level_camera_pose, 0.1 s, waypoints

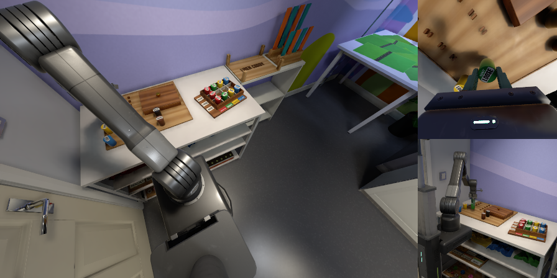R -508 631 525, 0 100 0, 99 0 -12, 40. Base. Camera 720, 0 86 51, 100 0 0
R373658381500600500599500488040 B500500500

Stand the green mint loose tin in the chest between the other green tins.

R385645386500600500599500488031
